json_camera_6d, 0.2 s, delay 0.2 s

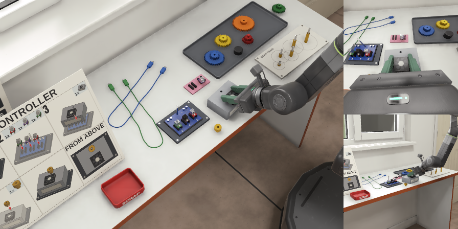R 179 -63 1530, -61 -9 79, 67 -60 45, 39. Camera 1980, 0 -60 -80
{"arm": {"position": [0.179, -0.063, 1.530], "rotation": [-0.430, -0.797, -0.425, 0.667, -0.597, 0.445], "gripper": 0.039}}

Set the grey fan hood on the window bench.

{"arm": {"position": [0.178, -0.066, 1.527], "rotation": [-0.431, -0.796, -0.425, 0.667, -0.598, 0.445], "gripper": 0.054}}
